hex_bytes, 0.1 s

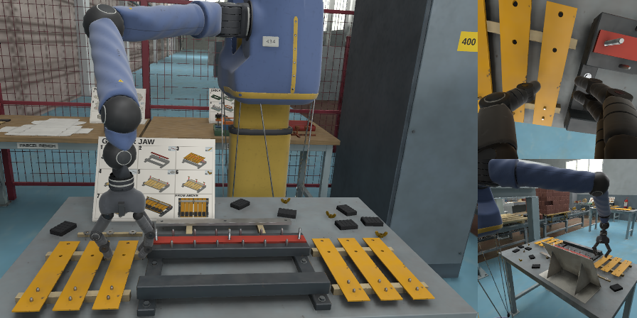R -273 528 851, 0 100 1, 97 0 23, 62, tips 0 -43 177, 15 41 178, -15 42 178. Base. Camera 607, 1 30 95, 100 -5 0

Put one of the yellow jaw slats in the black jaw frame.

7EA7C18688008028A6959800800800800800800800800800800800800
